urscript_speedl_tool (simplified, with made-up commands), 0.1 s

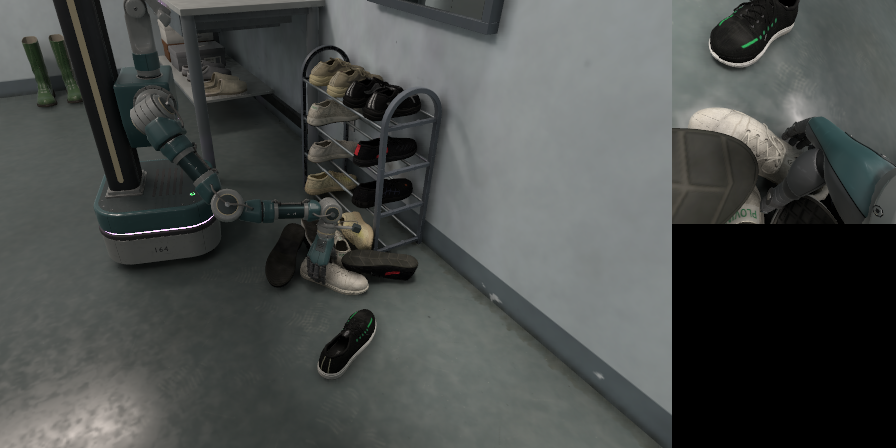R -6 1007 1185, 14 94 30, -42 33 -84, 87, tips 15 -10 124, 21 94 126, 4 90 125, -13 93 123, -29 93 108. Base. Camera 1057, 1 57 82, 100 -2 0

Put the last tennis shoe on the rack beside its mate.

speedl(in_tool([0.000, 0.000, 0.000, 0.00, 0.00, 0.00]), a=5)
rq_move(99)
set_thumb([0.010, 0.090, 0.010])
set_index([0.000, -0.068, -0.008])
set_middle([0.010, -0.057, -0.001])
set_ring([0.010, -0.070, -0.011])
set_little([0.008, -0.016, 0.000])
set_base([0.000, 0.000, 0.00])
